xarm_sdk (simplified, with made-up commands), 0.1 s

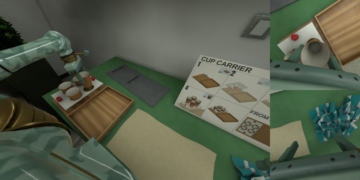R 380 -283 176, 0 0 -100, 0 -100 0, 110. L 354 552 141, 11 -11 -99, -71 -70 0, 67. Base. Head 34 46. Camera 169 46 489, 57 39 -72, 56 -83 0
right.set_servo_cartesian([380.3, -283.3, 176.1, 180.0, 0.1, 0.0])
right.set_gripper_position(850)
left.set_servo_cartesian([354.4, 551.8, 141.1, -179.9, -8.9, -45.3])
left.set_gripper_position(521)
base.move(0.0, 0.0, 0.0)
head.move(34.4, 45.9)

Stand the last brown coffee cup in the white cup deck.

left.set_servo_cartesian([354.2, 552.7, 136.6, -179.9, -8.9, -45.3])
left.set_gripper_position(509)
base.move(0.0, -0.1, 0.0)
